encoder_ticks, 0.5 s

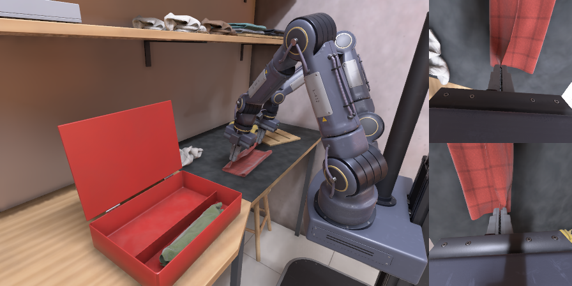R joints -4 28 13 112 -46 42 -42, 459 -143 64, 23 -1 -97, 97 -1 23, 2. L joints -31 32 -13 109 -28 37 -50, 464 89 64, 23 0 -97, -97 1 -23, 2. Torso joints 441. Base. Camera 57 845 471, 51 -77 -38, -83 -56 2
2004,2362,2193,3326,1525,2525,1574,2,1693,2416,1904,3285,1727,2471,1483,2,441,0,0,2048

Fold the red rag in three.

1851,2311,2033,3535,1104,2333,2036,0,1411,2438,1629,3489,1482,2181,1819,5,441,0,0,2048
